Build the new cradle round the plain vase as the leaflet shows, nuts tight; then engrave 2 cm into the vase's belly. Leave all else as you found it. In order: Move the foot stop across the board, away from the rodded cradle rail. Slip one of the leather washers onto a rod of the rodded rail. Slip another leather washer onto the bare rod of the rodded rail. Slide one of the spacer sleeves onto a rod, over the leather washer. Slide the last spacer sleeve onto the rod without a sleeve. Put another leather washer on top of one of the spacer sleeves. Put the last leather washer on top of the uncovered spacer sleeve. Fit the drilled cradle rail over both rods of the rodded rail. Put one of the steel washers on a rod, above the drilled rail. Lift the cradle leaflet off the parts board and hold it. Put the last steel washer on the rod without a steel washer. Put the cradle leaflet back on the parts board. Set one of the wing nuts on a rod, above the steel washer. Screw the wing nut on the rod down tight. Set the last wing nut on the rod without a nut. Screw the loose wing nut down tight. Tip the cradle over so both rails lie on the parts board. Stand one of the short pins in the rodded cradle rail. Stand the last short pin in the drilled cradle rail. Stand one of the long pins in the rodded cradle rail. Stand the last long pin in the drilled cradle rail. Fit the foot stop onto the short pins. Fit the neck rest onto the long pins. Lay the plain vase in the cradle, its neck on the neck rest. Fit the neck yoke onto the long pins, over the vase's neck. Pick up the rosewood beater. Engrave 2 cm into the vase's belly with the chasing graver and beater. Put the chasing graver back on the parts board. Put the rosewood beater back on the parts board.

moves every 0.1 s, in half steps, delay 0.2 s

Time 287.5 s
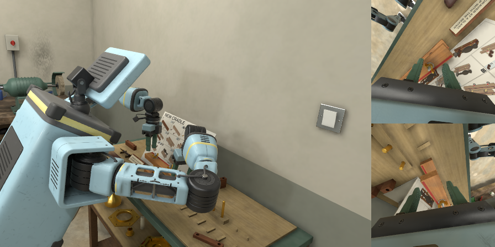C517 R503642522480595524409491460062e518606433 L465637574499600491538508592046e397576612

R505496494494534511500 L491504516490468503500
R505496494493534512500 L492504517490468503500
R506496492492534511500 L492504517488468503500
R506496492492534511500e500490490 L491504518488468503500e474502511
R503496492492536511500 L491504518490466503500e474504511
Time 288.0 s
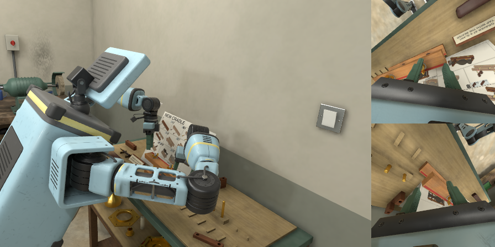C517 R504641520478594524402479493062e518605431 L463638579501598482507518598046e390578615

R504496491492536511500 L492502517490466503500e474506511
R506498492494534511500 L492504517489468502500e474508511
R506500492494534511500 L491504518489468502500e472508511
R503500492492534511500 L492504517489468502500e473506509
R505498494492534511500 L492504517490468503500
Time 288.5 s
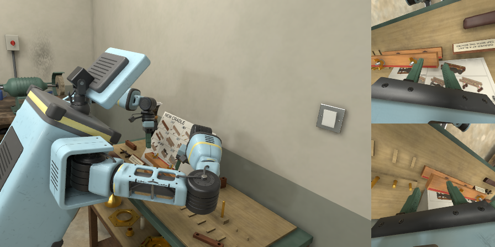C517 R506640518476594525410469529062e517604428 L460639584507596472474529592046e382580619

R506500492492534511500 L494504518490468503500
R506500492493534512500 L494502518489468502500
R505500494493534512500 L495502514490476503500
R505500494493534510500 L496502509494484501500
R506500492493534510500 L499502504497492500500
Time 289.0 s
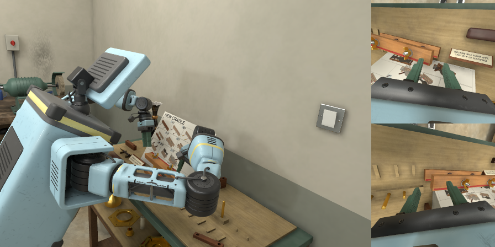C517 R507640516474593526426464556062e517603426 L458640588514593466450536579046e376582621

R506500492493532510500
R504500495496526509500
R502500497497518508500
R500500497498510503500
hold
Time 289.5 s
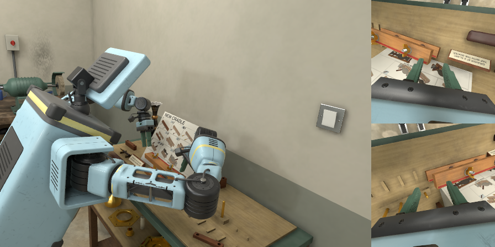C517 R508640514474592528448462576062e516604423 L458640589515593465446537576046e374583621

R500500500
hold
R500500500500500500460 L500500500500500500460
R500506500500498500460 L501506498500500500460
R499514502500498500460 L500514497500500500460
R500518503500500500460 L501518496500500500471
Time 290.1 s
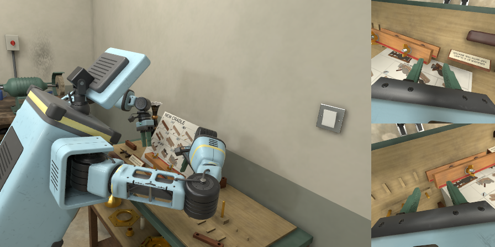C517 R508640514474593528450463578054e516604423 L458640589515593465446537576036e374583621

R500518503500500500467 L501518496
R499520502499498502500e500500500 L499520494500502500500
R499524502 L498522496
R499526502 L501526498
R498526503 L502528497
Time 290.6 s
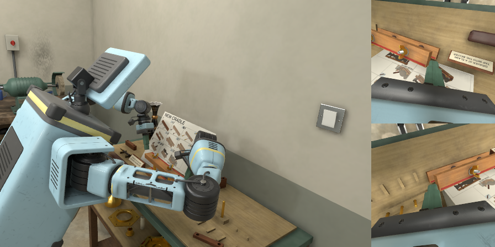C517 R508645515473592527449463578000e516605423 L458644588515593465447537576000e375585622

R495518506 L506520492
R493510510 L507508488
hold
L501500498
R500500500
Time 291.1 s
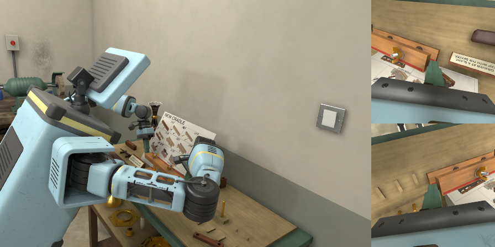C517 R507650516473592527449463578000e516607424 L459650586515593465447537576000e377587622

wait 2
R498500503 L502500497
R496500505 L504500495
R497500508 L505500494
R494500508 L503500492
R492498504504500498500 L500500490500498497500
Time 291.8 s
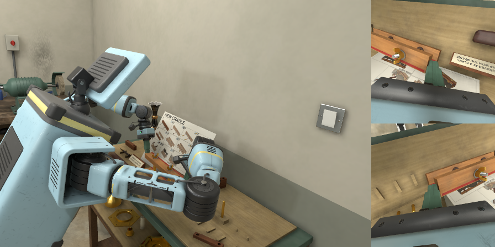C517 R507650517473593527449463578000e517607425 L460650585515593465447537576000e377587622

R487498500505500496500 L494498488501496496500
R481496498505500496500 L491498486502496494500
R478496496505500496500 L488496483503498492500
R476496495506500495500 L485496481503500492500
R475498493506498495500 L483498480502500491500
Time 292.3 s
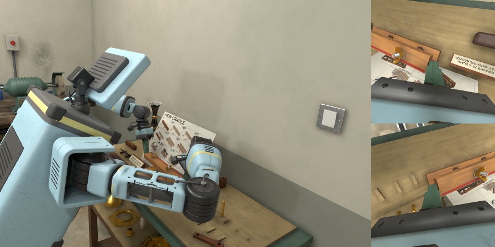C517 R506650516476593528449464578000e516607423 L459649584518593468446537576000e375586622

R474498491508498493500 L483498477502502491500
R473500492508498493500 L483500477503502492500
R473502492508498493500 L483502477503500492500
R476506492509498494500 L483504480502500491500
R478508493509498494500 L484508478503500490500
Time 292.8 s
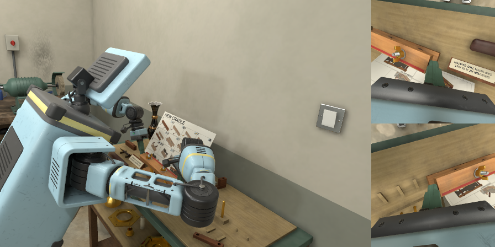C517 R501649513483593532446464576000e515606418 L454649581524593473448536577000e369586623

R479512494508498493500 L486512479504500491500
R482516497508498493500 L487516480504500491500
R487520498508498493500 L489520482503500490500
R491526498506498492500 L490524483504500491500
R493528502506498492500 L492530484504500491500
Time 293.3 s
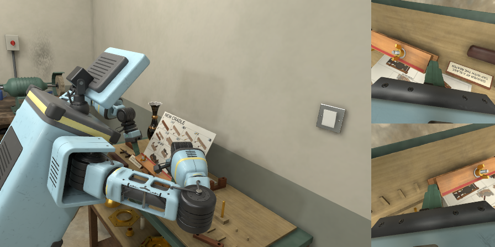C517 R496651509491592538442464573000e513607412 L449650578533592479451536579000e363586623

R495530504509498492500 L496534485503498492500
R498530503509498492500 L500536487503498492500
R500528503509498492500 L503532490504500491500
R498524503507498490500 L500528490506500489500
R493524502506498492500 L497526490506498492500
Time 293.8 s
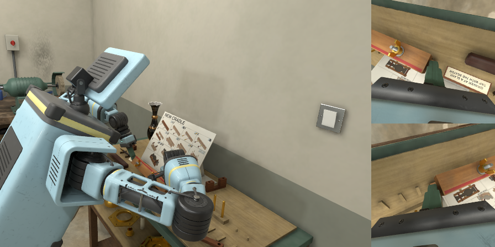C517 R494656508498590544438464570000e511609407 L446656575541590484452536580000e359589624

R493524502508498493500 L497524490504500491500
R495524504509498494500 L502524491504500491500
R495524504508498493500 L502524491503500492500
R495522504506498495500 L500522490503500492500
R495520504505500496500 L500520490503500492500
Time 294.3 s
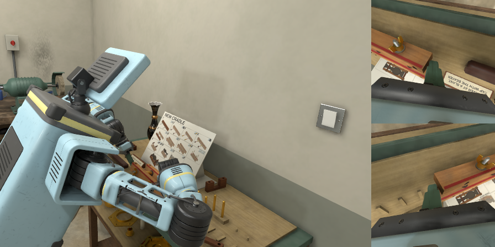C517 R494663507504587549434466567000e509612405 L445663574548587490454534582000e359594624

R495518504505500496500 L500516493500502493500
R494514505505498496500 L502514494499502494500
R495508504 L502508494
R496502505
R496502505
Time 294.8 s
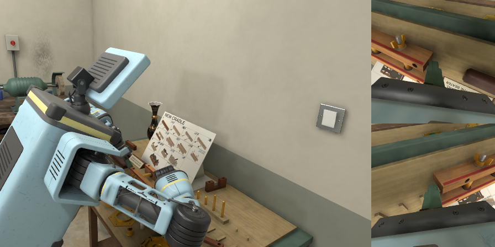C517 R494668507508585551432467566000e508615403 L444668573552585493456534583000e359599625

hold
R499498502502500501526 L501496496
R506484492 L492480504500500500500
R518462483499500502500 L478460516499500504500
R536442482489502504500 L462436524500498513500
R551436486479504504500 L451422531501498521500
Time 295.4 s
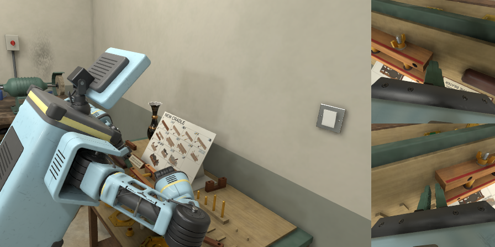C517 R494668506508585552432467565019e507614402 L443667574552585494456533583000e357598625

R551450506472504507500 L449416531501498526500e453448489
R548470526468506509500 L445416529499496527500e457450487
R544482538466506509500 L443416529502496527500
R540486540464506508500e535486607 L443414529502496527500
R540484543465506506500 L444412530501496528500e478484493
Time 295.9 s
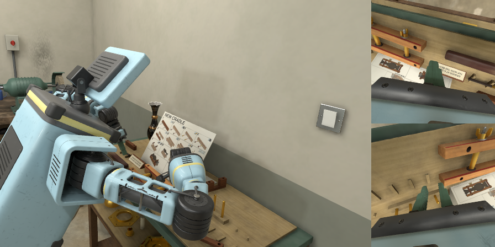C517 R506654506505594535436477573026e512607410 L431647582536593496448524582000e344586622

R542486544468504506500 L443414529501496528500e490500497
R551492551475504503500 L443416529501498528500
R559498555483502502500 L445418529502498527500
R544516538492502501500 L457434523501498521500
R524530518 L471454515501498516500
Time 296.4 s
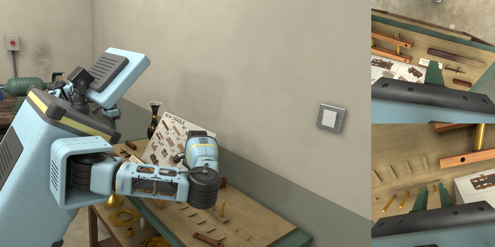C517 R518651518500600505440496580026e518604438 L415624590513599498442509581000e338582620

R509524504 L484476508
hold
hold
hold
R498518496498498499500
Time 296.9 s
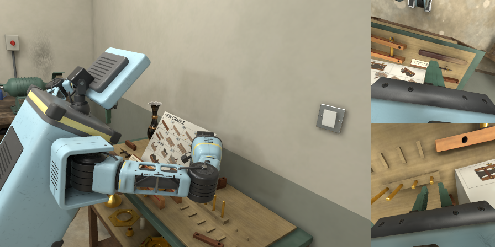C517 R524655523499600501441499581026e518605445 L409613593501600499440502580000e338579619

R495532494
R496536495498498499500
R498530496
R498526499e500504497
R500520500
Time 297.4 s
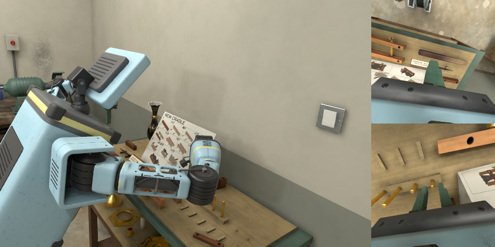C517 R523660522500600500440500580026e518608445 L409613593501600499440501580000e338579620

R500512500
hold
hold
hold
hold
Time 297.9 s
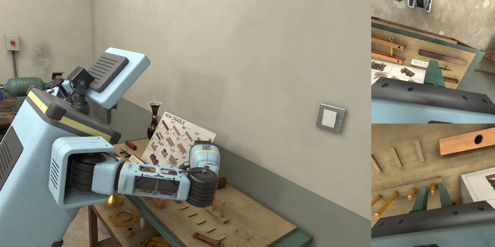C517 R523665522500600500440500580026e518609445 L409613593501600499440501580000e338579620

R500500500500500500474
hold
hold
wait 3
R498474503
R491452508
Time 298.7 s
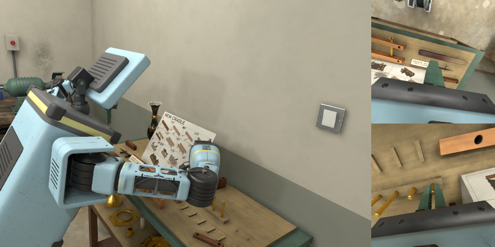C517 R523665522500600500440500580008e518609444 L409613593501600499440501580000e338579620

R466448532
R441462555
R430474570
R427482573500502500500e486490578
R424486573e482486580
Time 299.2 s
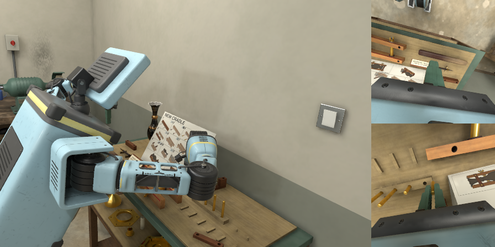C517 R516655528500600500439500580008e518606451 L409613593501600499440501580000e338579619

R424486573
R424486573
R424486573
R424488573
R424486573e455484579
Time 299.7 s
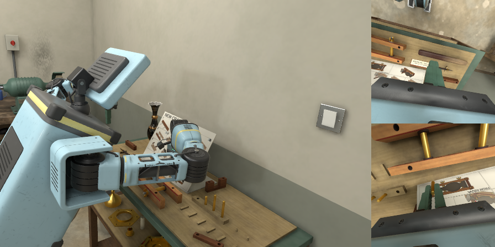C517 R496651548500600500440500580008e512603473 L409613593501600499440501580000e338579620

R424486573
R424486573
R426486572
R431488568500502500500
R448502549
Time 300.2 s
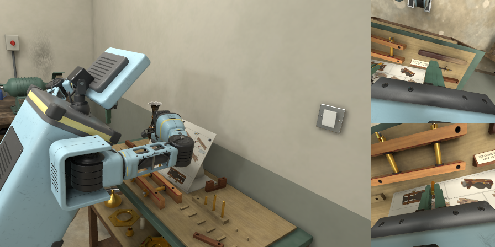C517 R475648568500600500440500580008e499601495 L409614593501600499440501580000e338579620

R468514529
R488514513
hold
hold
hold
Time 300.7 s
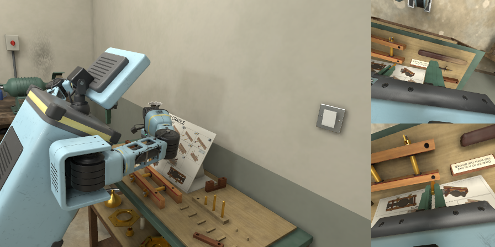C517 R463648579500600499441501581008e487601506 L409614593501600499440501580000e338579620

R495516496501500498500
R491530496
R492530497e502510497
R497522498
R498518499
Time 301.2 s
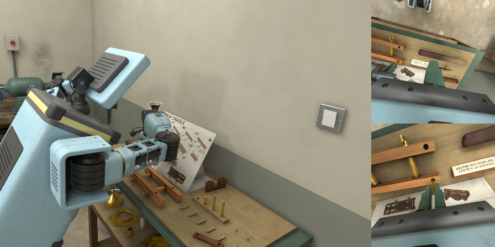C517 R462653579501600500441500581008e487603506 L409614593501600499440501580000e338579620

R500520500
R500520500
R500518500
R501510498
hold
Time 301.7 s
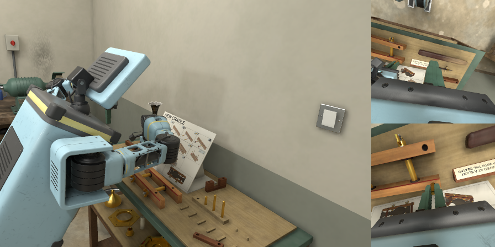C517 R462658579501600500441500581008e487605505 L409614593501600499440501580000e338579619

hold
R500500500
hold
hold
hold
R500500500500500500513
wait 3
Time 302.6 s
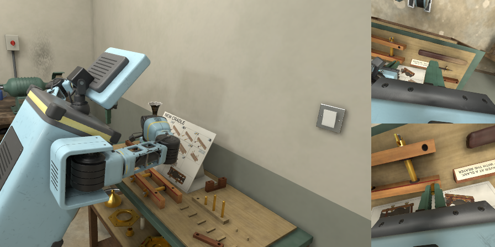C517 R462658578501600500441500581010e488606505 L409614593501600499440501580000e338579619

hold
hold
R500476500500500500504
R505454496
R529458472
R556478442
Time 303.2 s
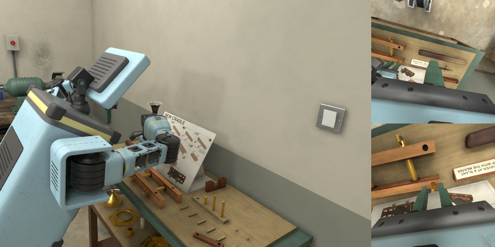C517 R462655578501600500441500581025e488605505 L409614593501600499440501580000e338579619

R573492427e570498428
R577498425e567500418
R578500424e561500416
R576500422499498502500
R576500422
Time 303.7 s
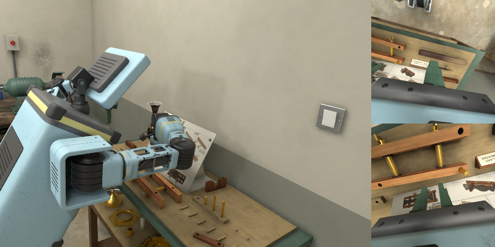C517 R478650562501600501441500581025e502603491 L409613593501600499440501580000e338579619

R578500424
R578500424
R576500422e528496416
R576500422
R578500424
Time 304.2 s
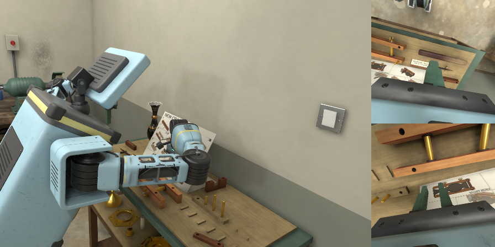C517 R500650542500600501440499580025e514604468 L409614593501600499440501580000e338579620

R577500425
R577502425
R575502424e504494425
R572506429
R549518452
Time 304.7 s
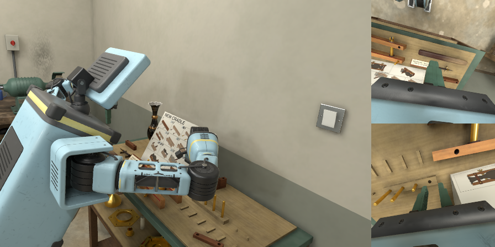C517 R521651521500600500440500580025e518604445 L409614593501600499440501580000e338579620

R525532477
R509524492
R502510497
hold
hold
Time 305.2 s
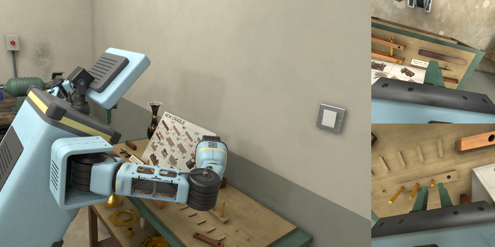C517 R530656512500600500440500580025e518605435 L409614593501600499440501580000e338579620

R503514502500498500500
R506530502
R504534501
R503530500
R502524501
R500520500
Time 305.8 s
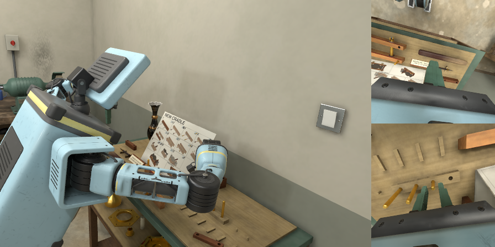C517 R531660512500600500439500580025e518608435 L409614593501600499440501580000e338579620

R500512500
hold
R500500500
hold
R500500500500500500474
hold
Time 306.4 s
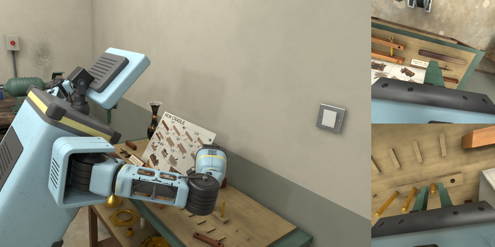C517 R531665512500600500439500580025e518610435 L409614593501600499440501580000e338579620

hold
hold
hold
hold
R499476502
R491454506
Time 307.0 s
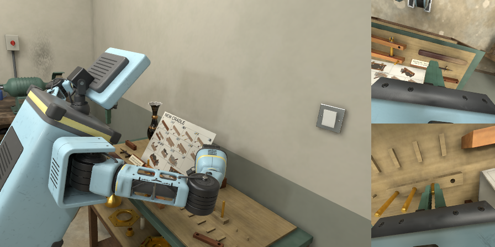C517 R531665512500600500439500580008e518610435 L409614593501600499440501580000e338579620

R465450523e503476520
R436460542e503480540
R419472551499500502500e501488551
R413482555e499494557
R413486555
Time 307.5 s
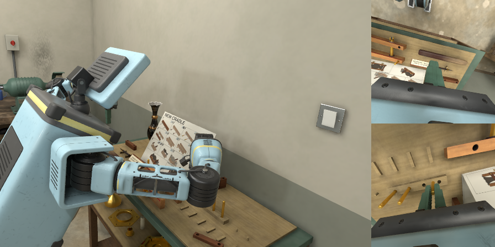C517 R521655518500600500439500580008e518605439 L409613593501600499440501580000e338579619

R413486555
R415484556
R415486556500502500500
R413486555e483490572
R413486555e478486576
